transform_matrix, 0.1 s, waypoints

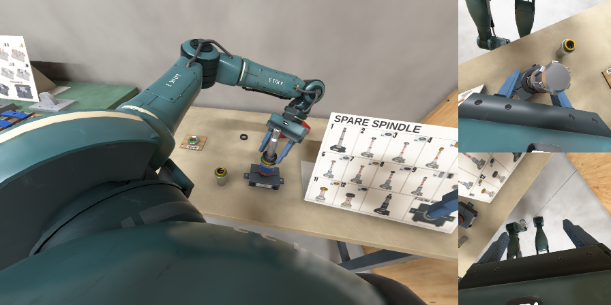R 387 -155 274, 0 0 -100, 0 -100 0, 110. L 420 211 144, -56 3 -83, 6 100 -1, 58. Base. Head 46 46. Camera 85 58 506, 48 50 -72, 72 -69 0
right matrix: 1.000 -0.001 0.001 0.387 -0.001 -1.000 0.001 -0.155 0.001 -0.001 -1.000 0.274; gripper: 0.110
left matrix: -0.829 0.059 -0.556 0.420 0.054 0.998 0.026 0.211 0.557 -0.008 -0.831 0.144; gripper: 0.058
base: 0.000 0.000 0.000
head: 0.804 0.803

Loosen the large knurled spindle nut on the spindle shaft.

right matrix: 1.000 -0.001 0.001 0.387 -0.001 -1.000 0.002 -0.155 0.001 -0.002 -1.000 0.275
left matrix: -0.747 0.436 -0.502 0.419 0.360 0.900 0.246 0.212 0.559 0.004 -0.829 0.144
base: 0.000 0.000 0.001
head: 0.792 0.798
